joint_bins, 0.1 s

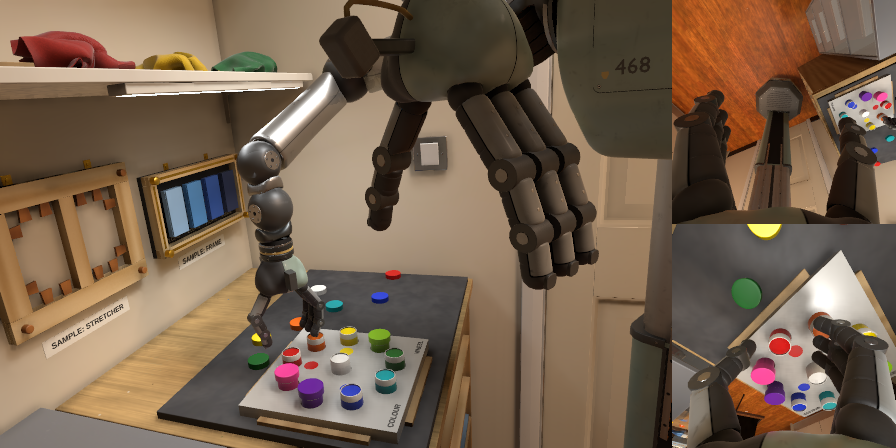R joints 39 84 -68 101 -63 -9 -70, 365 -515 950, 0 1 -100, -99 11 0, 67, tips 0 -43 145, 23 41 147, 0 42 146, -23 41 146. L joints 125 6 -110 96 -70 33 -90, 485 -24 1264, 0 0 -100, 0 -100 0, 126, tips 0 76 145, 23 -74 147, 0 -74 147, -23 -74 147. Torso joints 921. Base. Camera 724 175 1357, -56 -79 -27, -80 60 -9

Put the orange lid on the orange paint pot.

124 135 125 125 135 133 109 135 128 128 128 128 128 128 128 128 128 128 128 128 128 128 128 128 128 128 128 255 128 128 128 128 128 128 128 128 128 128 128 128 128 128 128 128
